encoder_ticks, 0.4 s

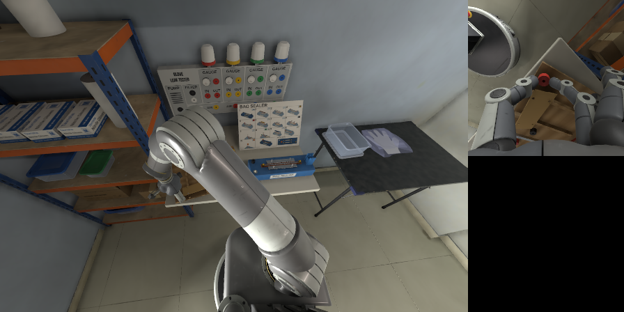R joints -55 43 2 101 -13 41 1, 367 465 887, 0 0 -100, 69 73 0, 20, tips 0 -27 176, 30 107 170, 0 16 177, -30 107 170. Torso joints 821. Base. Camera 15 159 1683, 61 1 -79, 2 -100 0
1422,2543,2071,3195,1898,2519,2060,20,0,-27,176,30,107,170,0,16,177,-30,107,170,821,0,0,2048

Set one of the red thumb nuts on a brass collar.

1471,2450,2089,3239,1877,2580,1973,5,0,-24,175,30,107,170,0,12,176,-30,106,170,821,0,0,2048
